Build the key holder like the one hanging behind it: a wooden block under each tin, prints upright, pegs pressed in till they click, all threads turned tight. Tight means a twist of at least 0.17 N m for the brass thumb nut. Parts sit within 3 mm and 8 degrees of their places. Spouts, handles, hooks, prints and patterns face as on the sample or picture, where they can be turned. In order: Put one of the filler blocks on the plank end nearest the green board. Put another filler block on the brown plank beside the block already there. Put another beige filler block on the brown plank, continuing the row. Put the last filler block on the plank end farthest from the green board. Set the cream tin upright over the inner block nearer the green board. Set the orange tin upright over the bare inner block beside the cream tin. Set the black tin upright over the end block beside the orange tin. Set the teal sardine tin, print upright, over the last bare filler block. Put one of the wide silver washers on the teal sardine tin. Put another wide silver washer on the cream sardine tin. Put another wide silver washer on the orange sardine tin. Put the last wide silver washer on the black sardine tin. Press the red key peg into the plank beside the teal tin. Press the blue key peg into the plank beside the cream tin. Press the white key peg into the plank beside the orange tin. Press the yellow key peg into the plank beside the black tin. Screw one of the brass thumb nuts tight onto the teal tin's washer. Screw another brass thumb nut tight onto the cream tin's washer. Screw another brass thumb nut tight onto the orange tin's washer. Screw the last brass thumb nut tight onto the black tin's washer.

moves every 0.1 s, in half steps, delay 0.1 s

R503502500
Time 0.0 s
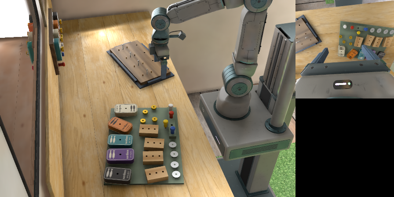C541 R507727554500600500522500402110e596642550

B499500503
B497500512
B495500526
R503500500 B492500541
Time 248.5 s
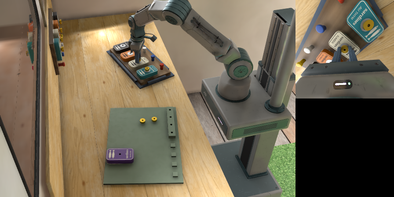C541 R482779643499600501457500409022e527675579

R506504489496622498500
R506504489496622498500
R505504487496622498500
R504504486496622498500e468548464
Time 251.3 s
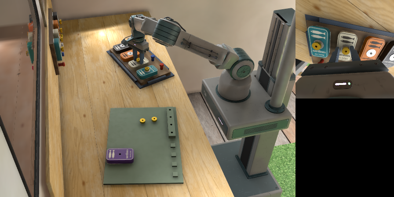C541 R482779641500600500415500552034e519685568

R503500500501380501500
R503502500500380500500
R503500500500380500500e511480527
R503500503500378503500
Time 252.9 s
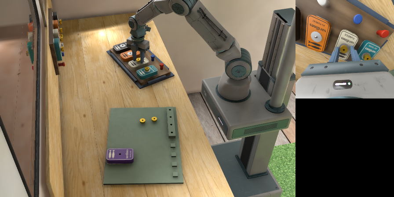C541 R482779641500600500593500463034e536666594

R503500500
R503502500500498500500
hold
R503502500500500500496
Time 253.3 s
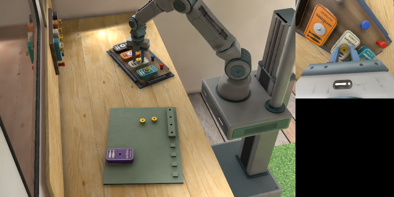C541 R482779641500600500597500476034e537666594

hold
hold
R503500500500502500496
hold
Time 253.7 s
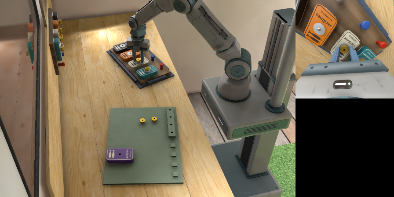C541 R482779641500600500597500476027e537666594

R503500500501500501496
hold
R504502499500500500496
hold
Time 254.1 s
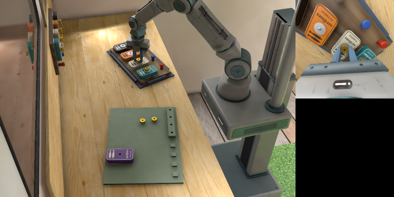C541 R482779641499600500597501476023e537666594

hold
R504502499499506499500
R504502499499532499500
R504502499499566499500e472520475
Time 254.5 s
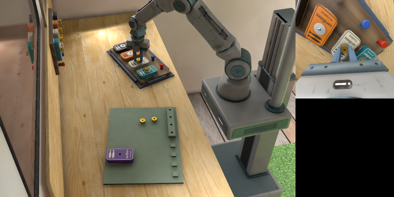C541 R482779641500600500595501468022e537666594

R504502499499596499500
R504502499499612499500
R506502497499620499500e464530460
R507502496499622499500
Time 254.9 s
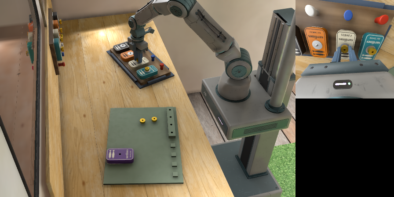C541 R482779642499600500549501413022e532669587

R507502496497622497500
R509502495497622497500e464536460
R507502493497622497500e462538458
R509502492497622497500e464540460
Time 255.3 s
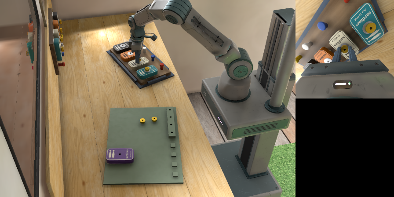C541 R482779643499600501467501406022e528673580

R508502490496622498500e465542461
R508502488496622498500
R506502486496622498500
R506502486496620498500
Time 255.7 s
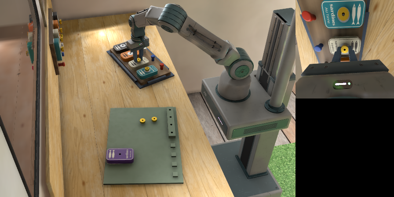C541 R482779643499600501407500463022e523679574

R504502486496620498500e469548466
R502502485496622498500e469552466
R502502485496622498500e470552467
R501502486496622498500e473548473
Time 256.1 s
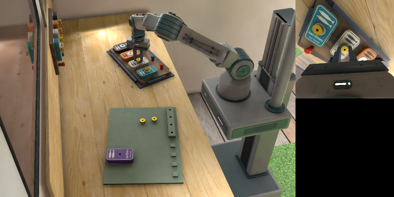C541 R483779643500600502411499545023e519686568

R501504486496620498500e474548475
R498504486497620500500e477546478
R496504487497620500500e478546479
R496504487496618501500e481544482
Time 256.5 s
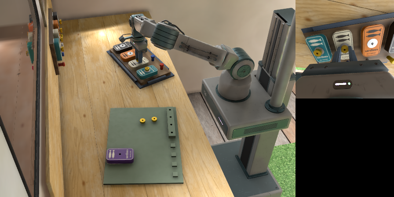C541 R483779643500600501474499597022e515693564

R496504490496604501500e484542485
R498504491497582500500e486534491
R498502491497546500500e490524495
R496502493497518500512
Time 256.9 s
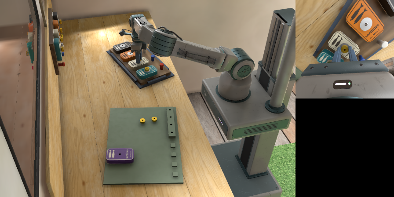C541 R483779642500600501531499595022e513698561

hold
hold
R503502500
R504502502499494501500
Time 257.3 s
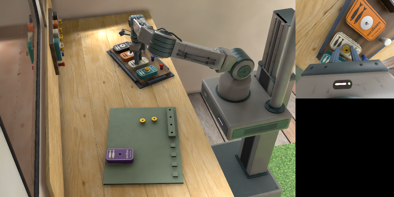C541 R482779641500600500532500595034e513699561

R504502502500468503500
R503500503501436501500
R501500501501406501500e504486510
R501500499501388501500
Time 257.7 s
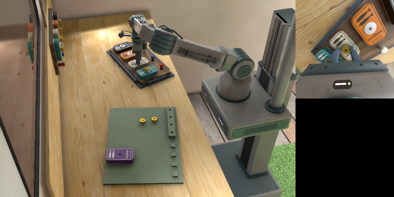C541 R482779642500600500493500600034e514695563

R503502500501380501500
R503500500501380501500e510478518
R503500500499380501500
R501500499500378500500e509480519
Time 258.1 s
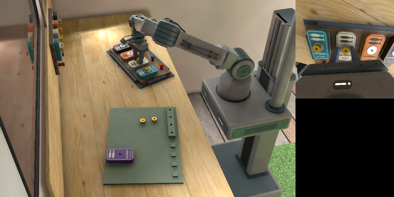C541 R482779641500600500421500561034e518688567

R501500501501378501500
R501500501501380501500
R503500500500380503500e512480525
R503500500499380501500
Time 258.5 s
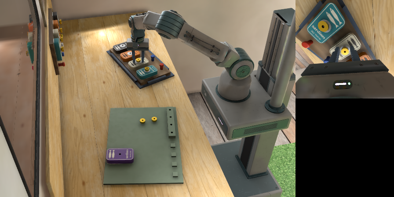C541 R482779642500600500402500481034e522681572

R503502500500380500500
R501500501501380501500
R504500502500380503500e514484528
R503500500501380501500
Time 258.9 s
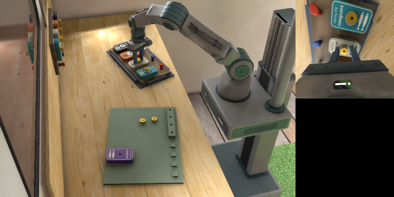C541 R482779641500600500450500414034e526675579

R503502500501380501500
R501500501501380501500
R504500502500380500500e510492532
R503500500500380500500
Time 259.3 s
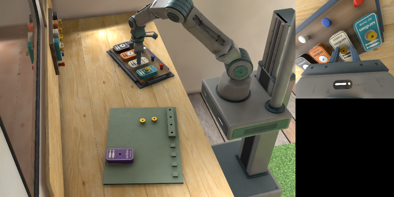C541 R482779641500600500531500405034e531670585

R503500500501380501500
R503500503500382503500e507496529
R503500503500398500500
R501502499500420500500
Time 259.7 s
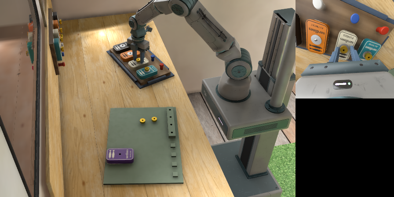C541 R482779642500600500590500457034e535667592

R501502499500454500500
hold
hold
hold
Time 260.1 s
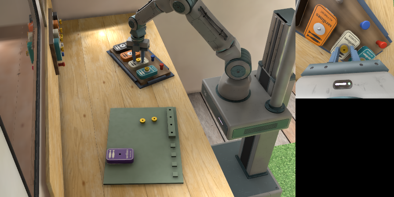C541 R482779641500600500597500476034e536666593

R504500502500500500496
hold
R503500500500500500496
hold
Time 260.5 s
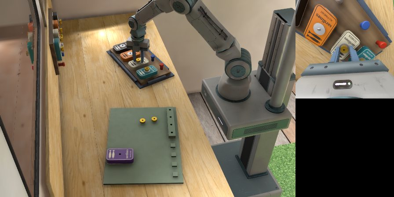C541 R482779641500600500597500476027e536666593

R503502500500500500496
R503502500
R506502500500500500496
hold
R506502500500506500500
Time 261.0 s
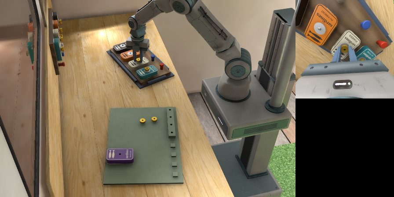C541 R482779641500600500597500476023e536666593

R504502499500534500500
R504502499500566500500
R504502499500596500500
R506502500499612499500e466526463
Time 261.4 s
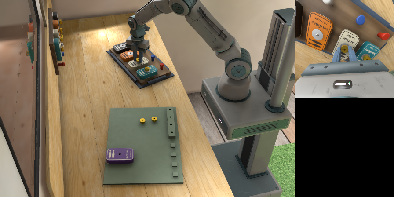C541 R482779642500600500580500441022e535667591

R507502499499620499500
R507502496499622499500
R507502496499622499500e464534460
R509504495499622499500e462538458
